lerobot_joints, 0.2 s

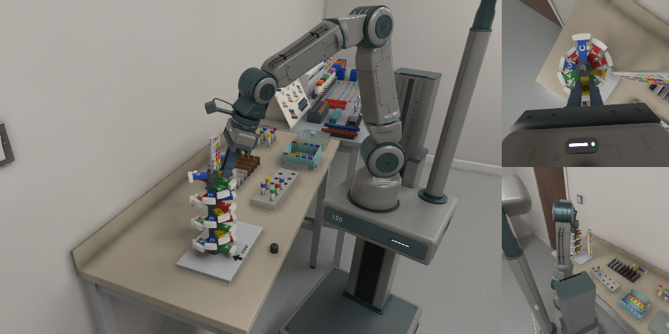R joints 55 11 32 106 -15 46 22, 505 -243 1064, 27 -21 -94, -62 -78 0, 14. Torso joints 470. Base. Camera 1112 292 1491, -71 -54 -46, -61 79 2
{"j1.pos": 55.3, "j2.pos": 11.0, "j3.pos": 32.4, "j4.pos": 105.8, "j5.pos": -14.9, "j6.pos": 46.3, "j7.pos": 22.4, "grip.pos": 13, "t1.pos": 470.3, "forward.pos": 0.0, "left.pos": 0.0, "turn_left.pos": 0.0}

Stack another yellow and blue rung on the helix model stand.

{"j1.pos": 55.4, "j2.pos": 10.9, "j3.pos": 32.4, "j4.pos": 105.9, "j5.pos": -14.9, "j6.pos": 46.3, "j7.pos": 22.4, "grip.pos": 25, "t1.pos": 470.2, "forward.pos": 0.0, "left.pos": 0.0, "turn_left.pos": 0.0}
